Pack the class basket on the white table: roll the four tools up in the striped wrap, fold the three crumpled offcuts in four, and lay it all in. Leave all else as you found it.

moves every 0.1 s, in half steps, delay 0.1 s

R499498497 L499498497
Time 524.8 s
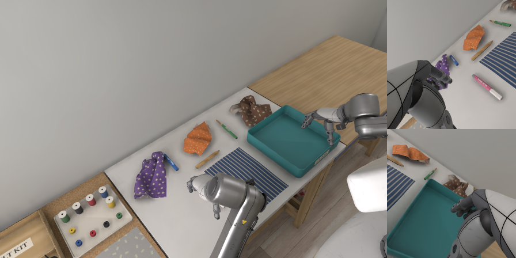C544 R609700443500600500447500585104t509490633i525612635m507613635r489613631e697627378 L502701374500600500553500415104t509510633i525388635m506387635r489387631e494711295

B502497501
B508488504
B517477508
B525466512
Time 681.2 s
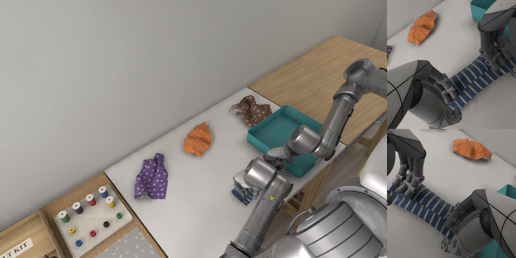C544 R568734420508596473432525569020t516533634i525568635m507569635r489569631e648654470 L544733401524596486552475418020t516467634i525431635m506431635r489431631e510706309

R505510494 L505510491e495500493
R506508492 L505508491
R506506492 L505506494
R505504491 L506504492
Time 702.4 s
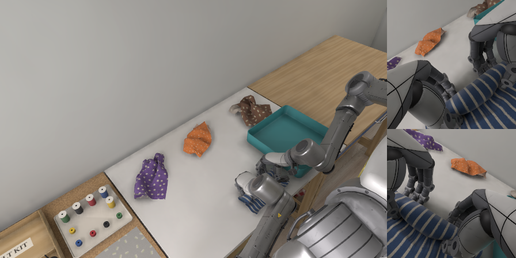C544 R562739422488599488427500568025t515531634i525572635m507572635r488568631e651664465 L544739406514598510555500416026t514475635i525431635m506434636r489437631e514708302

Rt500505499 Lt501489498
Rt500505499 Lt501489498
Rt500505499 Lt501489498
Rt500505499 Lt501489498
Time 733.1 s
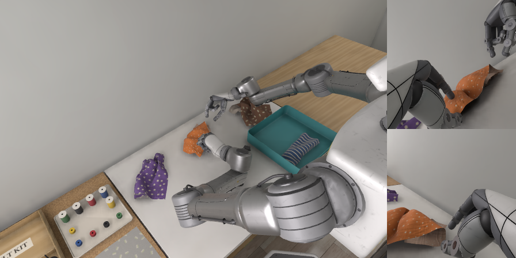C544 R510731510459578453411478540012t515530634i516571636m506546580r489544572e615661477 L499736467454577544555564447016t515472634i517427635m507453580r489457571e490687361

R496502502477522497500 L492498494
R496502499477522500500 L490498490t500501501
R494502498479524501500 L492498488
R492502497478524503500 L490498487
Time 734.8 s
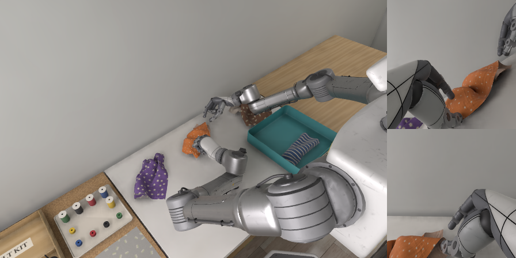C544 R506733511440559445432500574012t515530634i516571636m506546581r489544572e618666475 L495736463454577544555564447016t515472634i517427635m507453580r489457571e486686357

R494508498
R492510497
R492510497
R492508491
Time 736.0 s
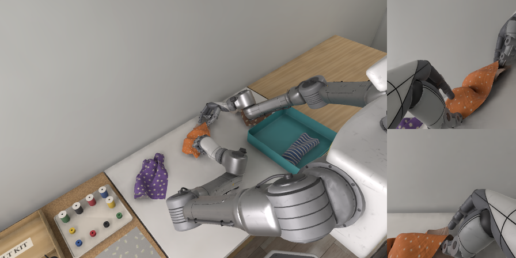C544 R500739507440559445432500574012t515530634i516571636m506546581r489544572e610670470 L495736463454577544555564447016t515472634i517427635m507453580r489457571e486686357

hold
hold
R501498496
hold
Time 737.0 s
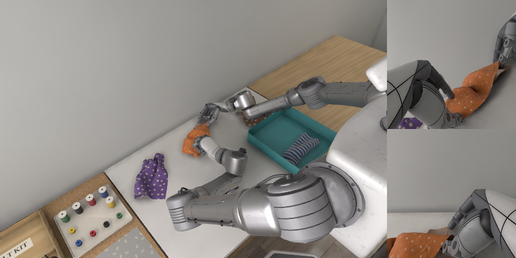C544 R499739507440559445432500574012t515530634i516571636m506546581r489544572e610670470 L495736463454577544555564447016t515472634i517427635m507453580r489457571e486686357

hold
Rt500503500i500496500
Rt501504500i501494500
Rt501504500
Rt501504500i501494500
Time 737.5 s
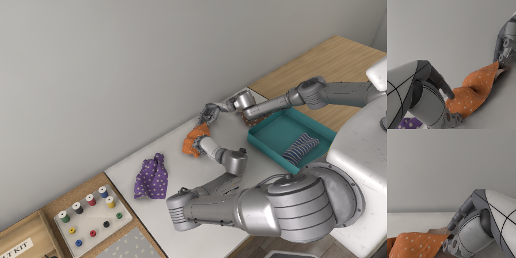C544 R499739507440559445432500574006t516534634i517566636m506547581r489544572e610670470 L495736463454577544555564447016t515472634i517427635m507453580r489457571e486686357

Rt500503500i500495500
Rt500503500i500495500 Lt500502500
Rt500504500i500494500
Ri501494500 Lt500502501
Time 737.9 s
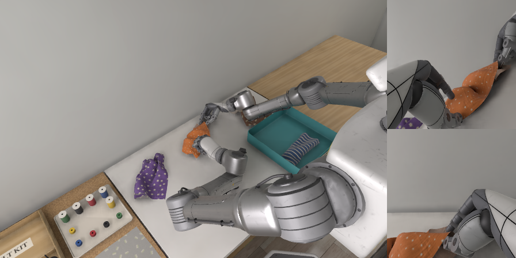C544 R499739507440559445432500574000t516538634i517560636m506547581r489544572e610670470 L495736463454577544555564447017t515472634i517427635m507453580r489457571e486686357

Rt501504500i501494499
Rt501504500i501493498 Lt500501501
Rt501504500
Rt500502500i500497499
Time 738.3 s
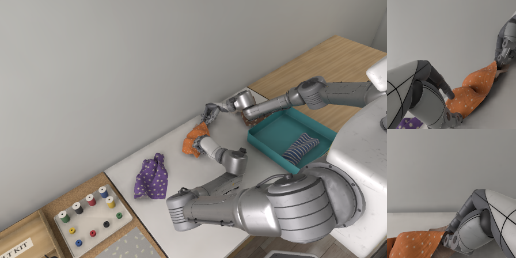C544 R500739507440559445432500574000t516538635i518554635m506547581r489544572e610670470 L495736463454577544555564447016t515472635i517427635m507453580r489457571e486686357

Rt501509498i502491497m500500499r500500499
Rt502516495i503484494m500500496r500500497
Rt503521492i504480491 Lt500502500
Rt502521492m500500496r500500497
Rt502520493m501500497r500500497
Rt502521493m501500497r500500497
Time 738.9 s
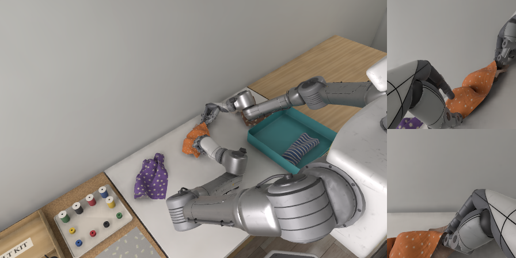C544 R500739507440559445432500574000t516538635i518553635m506547576r489544568e610670470 L495736463454577544555564447016t515472634i517427635m507453580r489457571e486686357

Rt502521493m500500497r500500497 Lt500502500
Rt502521493m500500497r500501497
Rt502521493m500500497r500501497
R504494495t502521493m500500497r500501497 L502498497
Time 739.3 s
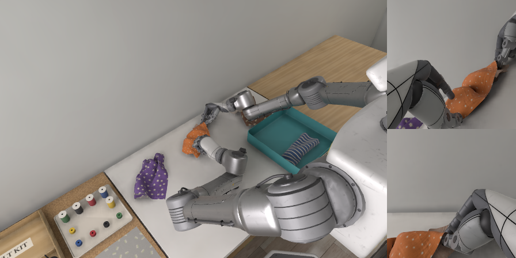C544 R499739507440559445432500574000t516538635i518553635m507547571r489545563e610670470 L495736463454577544555564447017t515472634i517427635m507453580r489457571e486686357

R504490495501500498500t502521493m500500497r500501497 L504498495
R503482492504500498500t502521493m500501497 L506496492
R503468487507500498500t502521493r500501498 L510494487
R505458484508502496500t502521493m500501499r500501499 L514494486
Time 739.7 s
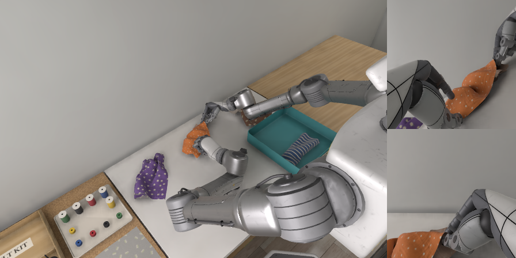C544 R500734505441561448433498574000t516538635i518553635m507548568r489546560e614668473 L496735461454577544555564447018t515474634i517427635m507453580r489457571e486687357

R506450482511500496500t502521493m500501499 L516492482t500499500
R505448481512500497500t502521493 L516492482e498500499
R505450478512500497500t502521493 L514492483
R507452475514500496500t502521493 L510494485
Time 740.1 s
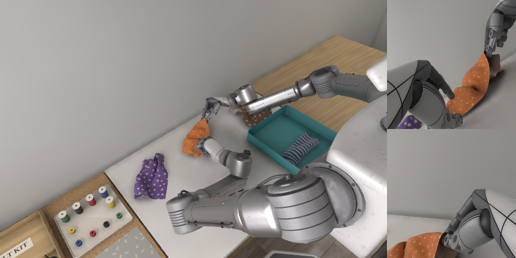C544 R501725502442568454433493574000t516538635i518553635m507549567r489546560e624662478 L500734458454577544555564447017t515473634i517427635m507453580r489457571e486687355

R508452473515500497500t502521492 L506496487
R508450471515502497500t502521492 L504496488
R509452469515502497500t502521493 L504496488
R509452469517502498500t502521493 L506496487
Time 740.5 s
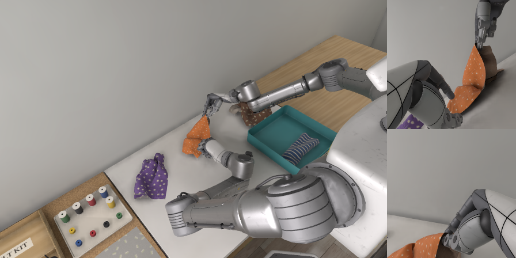C544 R503715497444574464434486574000t516538635i518553635m507549567r489546560e631657482 L501734456454577545555564447017t515473634i517427635m507453580r489457571e486688354

R509454469517500498500t502521493 L503496487
R509454469515500497500t502521493e509462515 L503496487
R508454471517502495500t502521493e504460514 L503496487
R508458471515502497500t502521493e504466511 L504496488
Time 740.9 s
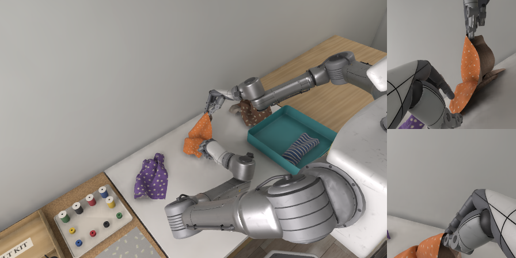C544 R505706491445579474435479573000t516538635i518553635m507549567r489546560e635650484 L501733454453577544555564447017t515473634i517427635m507453580r489457571e485688352

R508462473515500497500t502521493e503472510 L504496488
R507470478512500497500t502521493e499478507 L505496491
R504478485t502521493 L502496494
R502488491503500500500t502521493
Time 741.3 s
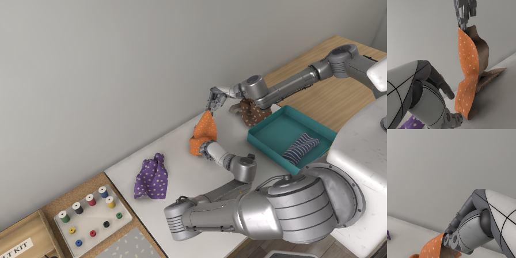C544 R506701488446582480435474572000t516538635i518553635m507549567r489546560e636646486 L502733452454577544555564447017t515473634i517427635m507453580r489457571e485688351

Rt502521493
R500498497t502521493
Rt502521493
Rt502521493
Rt502521493
Rt502521493
R498498499t502521493
Rt502521493
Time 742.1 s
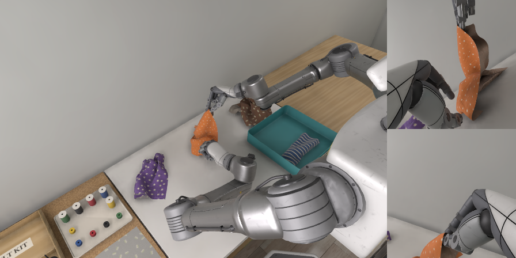C544 R506700488446582481435474571000t516538635i518553635m507549567r489546560e636645486 L502733452454577544555564447017t515473634i517427635m507453580r489457571e485688351

Rt502521493
Rt502521493
Rt502521493
Rt502521493
R501494496500502500500t502521493
R501488496500504500500t502521493
R501474493500510500500t502521493
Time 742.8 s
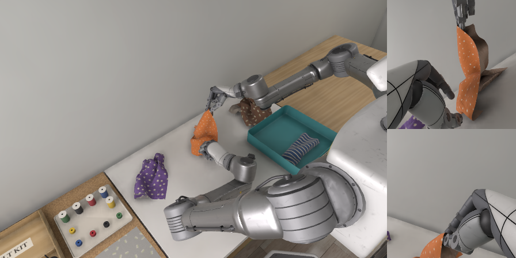C544 R506700488446582481436474572000t516538635i518553635m507549567r489546560e636645486 L502733452454577544555564447017t515473634i517427635m507453580r489457571e485688351

R502460488500516500500t502521493
R501450486500520500500t502521493
R501446486501522498500t502521493e482470506
R500444487501522498500t502521493e477466507
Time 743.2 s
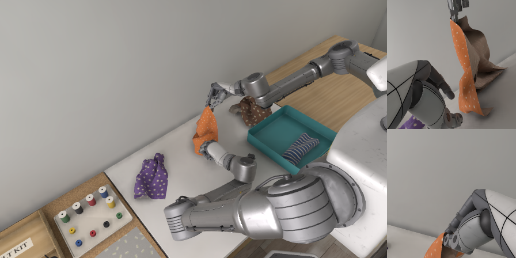C544 R506690486443582489447474580000t516538635i518553635m507549567r489546560e634640487 L502733452453577544555564447017t515473634i517427635m507453580r489457571e485688351

R500444484500522500500t502521493e473472504
R500442484500524500500t502521492e472474503
R501440486501524498500t502521492e472472503
R501442486501522498500t502521493e466474501
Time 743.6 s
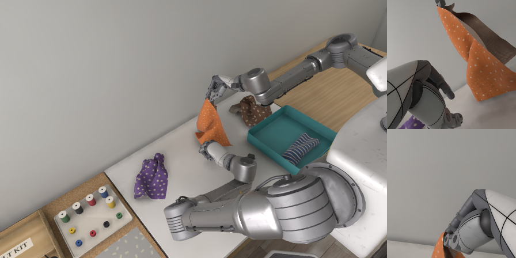C544 R506680484442582497459474588000t516538635i518553635m507549567r489546560e630634488 L502733452453577544555564447017t515473634i517427635m507453580r489457571e485688351

R500444484500522500500t502521493e464474500
R500450484500520500500t502521493
R500456487501518498500t502521493
R499468492501514498500t502521493
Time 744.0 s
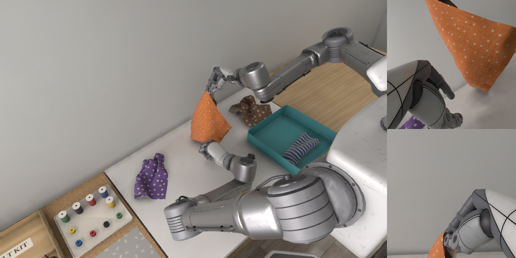C544 R506668482443582507474474593000t516538635i518553635m507549567r489546560e624629488 L502733452454577544555564447017t515473634i517427635m507453580r489457571e485688351

R499482494t502521493
R501490496500502500500t502521493
Rt502521492
Rt502521492
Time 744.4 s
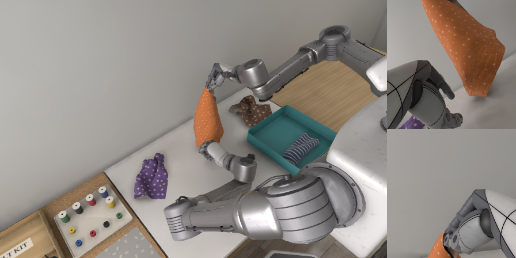C544 R506665481443582509477474594000t516538635i518553635m507549567r489546560e622628488 L502733452454577544555564447017t515473634i517427635m507453580r489457571e485688351

Rt502521492
Rt502521493
Rt502521493
Rt502521493
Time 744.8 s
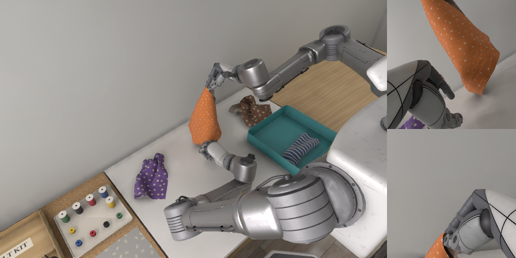C544 R506665481443582509477474594000t516538635i518553635m507549567r489546560e622628488 L502733452454577544555564447017t515473634i517427635m507453580r489457571e485688351

Rt502521493
Rt502521493
Rt502521493
Rt502521493
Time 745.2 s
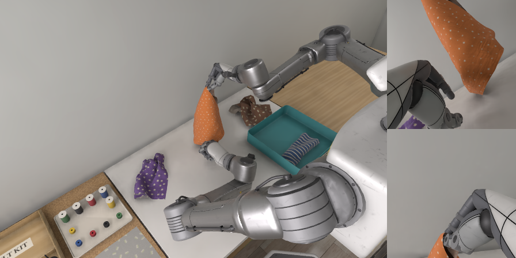C544 R506665481443582509477474594000t516538635i518553635m507549567r489546560e622628488 L502733452454577544555564447017t515473634i517427635m507453580r489457571e485688351

Rt502521492
Rt502521492
Rt502521493
Rt502521493
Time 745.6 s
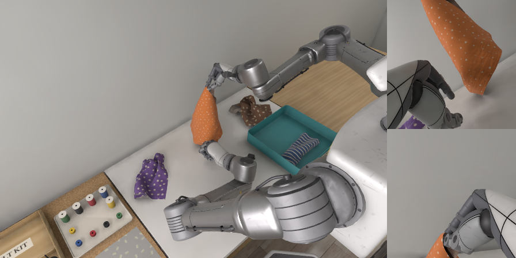C544 R506665481443582509477474594000t516538635i518553635m507549567r489546560e622628488 L502733452454577544555564447017t515473634i517427635m507453580r489457571e485688351

Rt502521493
Rt502521493
Rt502521493
Rt502521493
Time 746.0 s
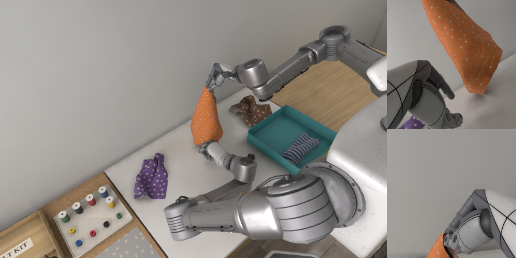C544 R506665481443582509477474594000t516538635i518553635m507549567r489546560e622628488 L502733452454577544555564447017t515473634i517427635m507453580r489457571e485688351

Rt502521492
Rt502521492
Rt502521492
Rt502521493
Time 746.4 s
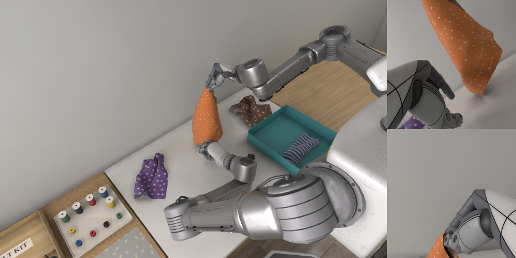C544 R506665481443582509477474594000t516538635i518553635m507549567r489546560e622628488 L502733452454577544555564447017t515473634i517427635m507453580r489457571e485688351

Rt502521493
Rt502521493
Rt502521493
Rt502521493
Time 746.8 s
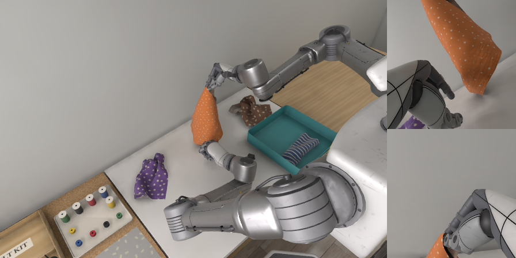C544 R506665481443582509477474594000t516538635i518553635m507549567r489546560e622628488 L502733452454577544555564447017t515473634i517427635m507453580r489457571e485688351

Rt502521493
Rt502521493
Rt502521492
Rt502521492
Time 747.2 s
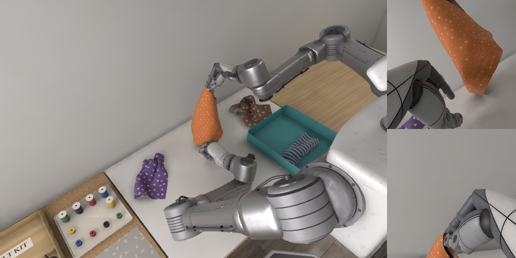C544 R506665481443582509477474594000t516538635i518553635m507549567r489546560e622628488 L502733452454577544555564447017t515473634i517427635m507453580r489457571e485688351

Rt502521492 Lt500501500i500499500
R500496497500502500500t502521493 L501496496t499504500i499495500
R501494496501504498500t502521493 L503494492500498497500t499507500i500492500
R502486494501508496500t502521493 L507488488502498491500
R502478491502512494500t502521493 L511484480504496485500
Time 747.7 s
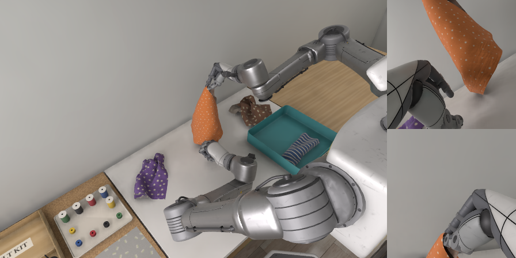C544 R506664481445583511480474595000t516538635i518553635m507549567r489546560e620628488 L503732451455578544558563448026t514478634i517420635m507453580r489457571e485688350

R504472488502516491500t502521493e464474494 L513478474505494484500e492502484
R504470488503518490500t502521493e455470492 L515476471505494481500
R504470488504520488500t502521493 L518474471505494481500
R503470487504520488500t502521492 L518474471505494481500
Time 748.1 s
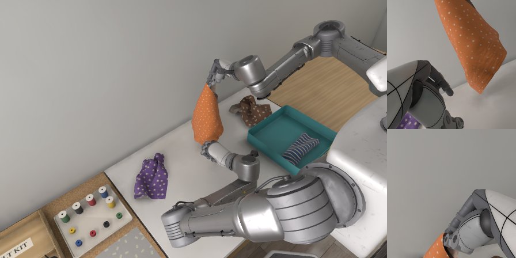C544 R507659480452586519490473596000t516538635i518553635m507549567r489546560e612622487 L506727446465582546568556452028t514480634i517418635m507453580r489457571e483689346

R504468488504520488500t502521492 L517474472506494479500
R504470488503520487500t502521492 L515474471506494479500
R504472488502520488500t502521493 L517476472505494481500
R504472488502518488500t502521493e458464485 L518478474505494481500e502506484
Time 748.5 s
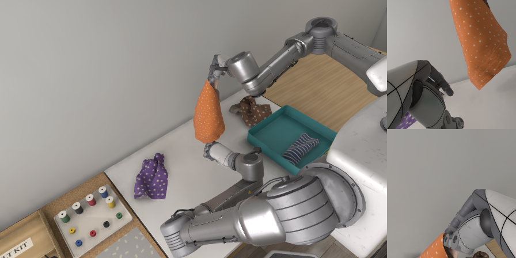C544 R509652478464589527503472596000t516538635i518553635m507549567r489546560e603618484 L510722439477585548579545458028t514480634i517418635m507453580r489457571e484691340

R504480488502518488500t502521493e460450483 L517480478508492483500e504508488
R503484490500520490500t502521493e464444481 L516484482510490485500
R503490490500520490500t502521493e463452479 L518486486511488486500e519518492
R503492490500518490500t502521493e465456480 L517486488511486486500e523516493
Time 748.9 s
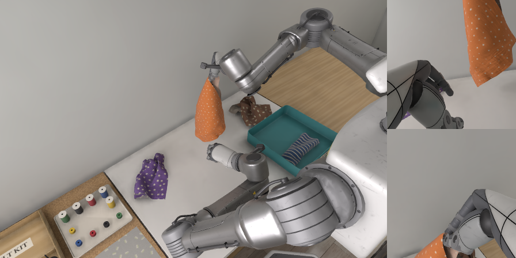C544 R509650476474591531513471595000t516539635i518553635m507549567r489546560e596607480 L513719436482584552586539466028t514480634i517418635m507453580r489457571e486695337

R503494490497518490500t502521492e466456478 L517486488513486487500e523514493
R504498488497518490500t502521492e466462475 L516488490513488487500
R503494490497518490500t502521492e469462475 L517488491513488487500
R503494490497518490500t502521493e470462474 L517488491513486487500
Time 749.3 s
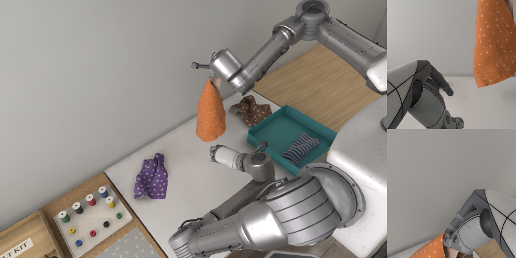C544 R510649474486593533525471592000t516539635i518553635m507549567r489546560e589599475 L517716434486580558593532480028t514480634i517418635m507453580r489457571e490698336

R503494490499520492500t502521493e470458471 L519488489511486486500
R504496488499520492500t502521493e466462468 L516488490511488486500
R504494488497518490500t502521493e469464468 L516488490513488487500
R503494490497518490500t502521492e470468466 L517488488513488487500e537526489
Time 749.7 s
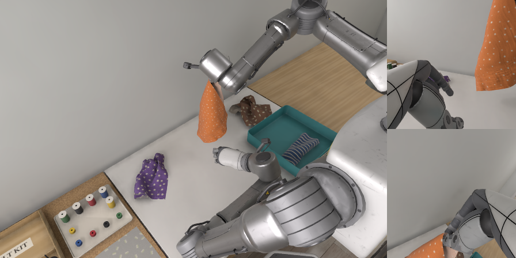C544 R511649472495594533534470589000t516539635i518553635m507549567r489546560e583590469 L520714433488576563596524490028t514480634i517418635m507453580r489457571e496702334

R503494490497518490500t502521492e470470466 L519488489513486487500e552534483
R503494490497518490500t502521492e469474465 L519488489513486487500e563536478
R505496491499518492500t502521493e470476466 L517488491513488487500e567534477
R503496490499518492500t502521493e472478465 L517488491513488487500e569532478
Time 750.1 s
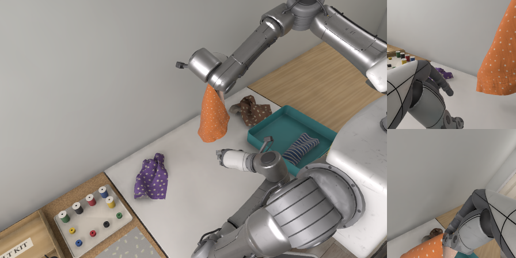C544 R512648470507595532545468583000t516539635i518553635m507549567r489546560e577584462 L524711431489571570599513502028t514480634i517418635m507453580r489457571e508709330

R503496490499518492500t502521493e470480464 L519488489513486487500e570528479
R505496491497518490500t502521493e472484465 L519490489513486487500e572524480
R505496491497516490500t502520492e473488466 L517490491512488489500e564520484
R503496492498516493500t502520492e476490469 L515490491510490490500e553514488
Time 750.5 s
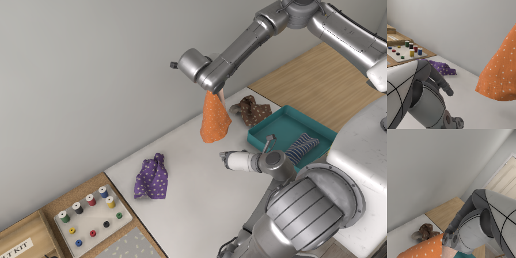C544 R512648469516594529552467578000t517539635i518553635m507549567r489546560e571579454 L527709429489567574599505511028t514480634i517418635m507453580r489457571e523715325

R502496494499512494500t502520492e481492475 L511492493506492492500e535508495
R502496497500506497500t502521493e488490480 L505494497504496495500
R504498498t502521493 L504498498
R504498498t502521493
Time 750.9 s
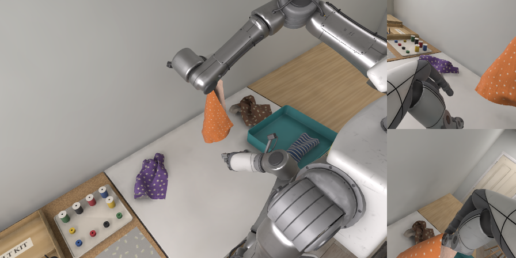C544 R513648468521594527556466575000t516539635i518553635m507549567r489546560e569577450 L528708428489565575599500514028t514480634i517418635m507453580r489457571e528716324

Rt502521493
Rt502521493 L503498500
Rt502521493
Rt502521493
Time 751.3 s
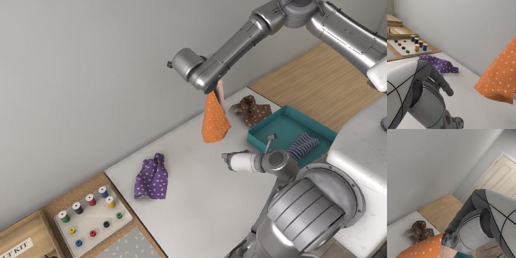C544 R513648468520594528556466576000t517539635i518553635m507549567r489546560e569577450 L528708428489565575599500514028t514480634i517418635m507453580r489457571e528716324

Rt502521493 L504498501
R504498501t502520493
Rt502520493 L504498501
Rt502520493
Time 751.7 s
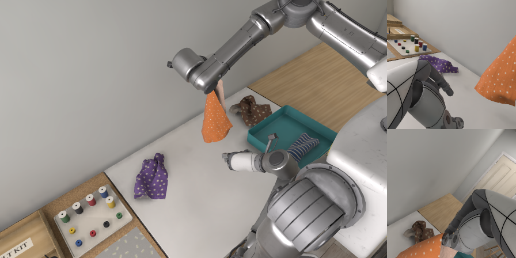C544 R513648468520594528556466576000t517539635i518553635m507549567r489546560e569577450 L528708429489565575599500514028t514480634i517418635m507453580r489457571e528716325

Rt502520493
Rt502520493
Rt502520493
Rt502520493
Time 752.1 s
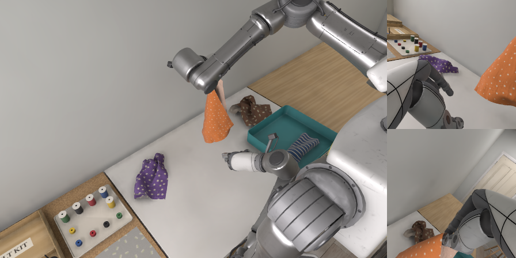C544 R513648468520594528556466576000t517539635i518553635m507549567r489546560e569577450 L528708429489565575599500514028t514480634i517418635m507453580r489457571e528716325

Rt502520493
Rt502520493 Lt500501500
Rt502520493 Lt500503500i500498500
Rt502520493 L503496500499502502500
Rt502520493 L505494504493510505500
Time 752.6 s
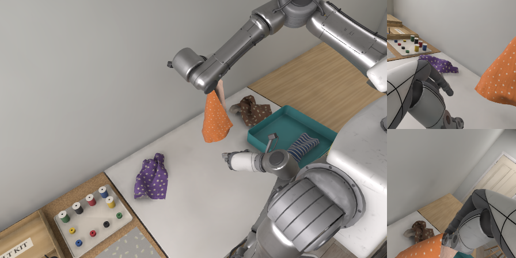C544 R513648468520594528556466576000t517539635i518553635m507549567r489546560e569577450 L528708429489565575599501514030t513482634i517417635m507453580r489457571e528716325

Rt502520493 L505490509490516510500
Rt502520493 L506488512486520512500
Rt502520493 L507486513484522513500
Rt502520493 L508486512484524513500
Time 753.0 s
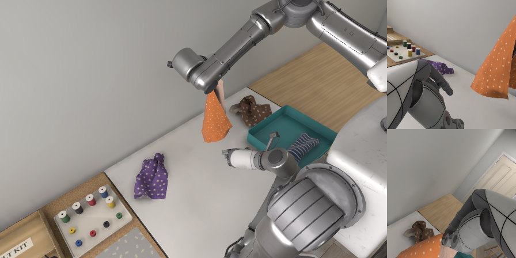C544 R513648468520594528556466576000t517539635i518553635m507549567r489546560e569577450 L529706431493570571600508502031t513482634i517417635m507453580r489457571e523714328

R504498498t502520493 L508486512484524513500e462486526
Rt502520493 L508486512484524513500
Rt502520493 L509486515484524513500
Rt502520493 L509484515484524513500
